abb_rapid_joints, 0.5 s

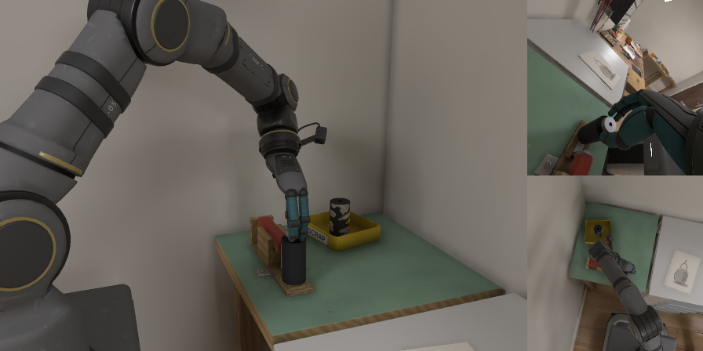R joints -27 36 14 84 -30 93 148, 423 176 100, 0 0 -100, -19 -98 0, 28, tips 12 19 104, 20 60 105, 5 60 105. Torso joints 570. Base. Camera 166 -474 388, 30 91 -28, 95 -31 -2
MoveAbsJ [-27.3,35.5,13.6,83.7,-29.6,93.1,148.4], vmax, fine, tool0;
g_MoveTo 27.9;
Set_thumb [12.1,19.2,104.1];
Set_index [20.2,59.6,105.1];
Set_middle [5.4,59.8,105.3];
Set_torso [570.3];
Set_base [0.0,0.0,0.0];

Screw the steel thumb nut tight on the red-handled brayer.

MoveAbsJ [-20.2,13.0,21.2,117.2,-53.3,53.6,108.7], vmax, fine, tool0;
g_MoveTo 28.1;
Set_thumb [12.2,18.9,104.2];
Set_index [20.2,59.4,105.1];
Set_middle [5.4,59.6,105.2];
